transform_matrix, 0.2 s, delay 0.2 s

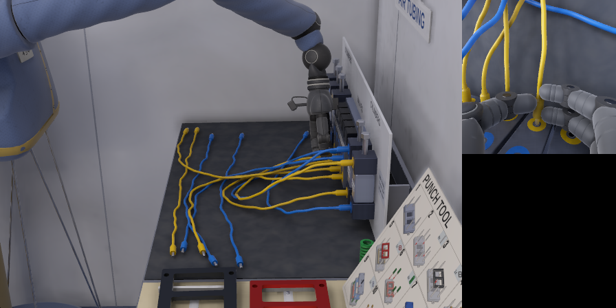R 926 -61 53, 6 -36 -93, 1 93 -36, 4, tips 0 -14 159, 15 10 162, -15 14 160. Base. Camera 773 -1792 821, -5 91 -40, 100 4 -3
matrix: -0.998 0.011 0.056 0.926 -0.010 0.932 -0.363 -0.061 -0.057 -0.363 -0.930 0.053; gripper: 0.004; thumb: 0.000 -0.014 0.159; index: 0.015 0.010 0.162; middle: -0.015 0.014 0.160
base: 0.000 0.000 0.000

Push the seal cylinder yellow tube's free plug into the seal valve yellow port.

matrix: -0.998 0.010 0.055 0.925 -0.011 0.932 -0.362 -0.062 -0.055 -0.362 -0.930 0.053; gripper: 0.000; thumb: 0.000 -0.005 0.154; index: 0.015 0.002 0.157; middle: -0.015 0.009 0.158
